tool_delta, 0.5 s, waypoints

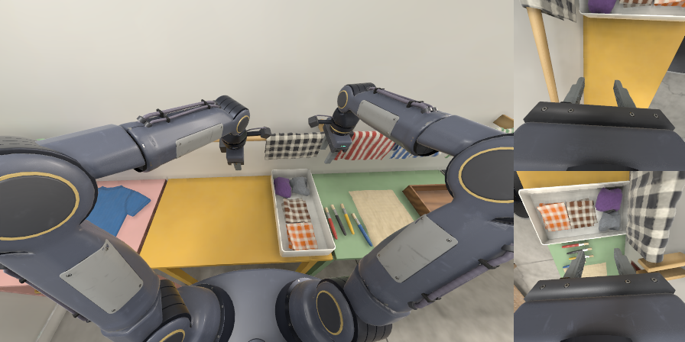R 250 425 457, -1 99 15, -4 -15 99, 54. L -65 419 422, -2 94 33, 4 33 -94, 55. Base. Head -3 49. Camera 803, 0 75 66, 100 0 0

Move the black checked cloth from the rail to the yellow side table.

R486605444492500500500 L620396477518500500500 E499500
